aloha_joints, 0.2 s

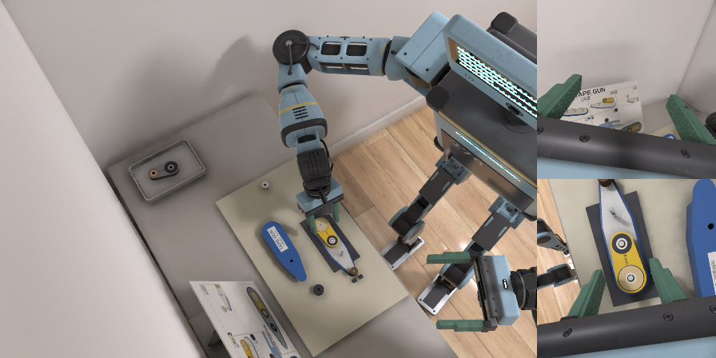R joints 89 63 -82 122 -101 62 -18, 419 -209 69, 10 37 -92, 97 -25 0, 58. L joints 79 32 -18 129 -125 68 15, 515 118 480, 72 -69 -7, -69 -71 -11, 110. Torso joints 424. Base. Camera 911 126 1444, -31 -34 -89, -73 69 -2
[1.387, 0.557, -0.313, 2.259, -2.175, 1.185, 0.255, 1.00, 1.552, 1.100, -1.429, 2.137, -1.765, 1.078, -0.313, 0.53, 0.424, 0.000, 0.000, 0.000]

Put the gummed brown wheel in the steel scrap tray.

[1.386, 0.557, -0.313, 2.258, -2.174, 1.184, 0.254, 1.00, 1.568, 1.009, -1.400, 2.189, -1.883, 1.117, 0.014, 0.53, 0.424, 0.000, 0.000, 0.000]
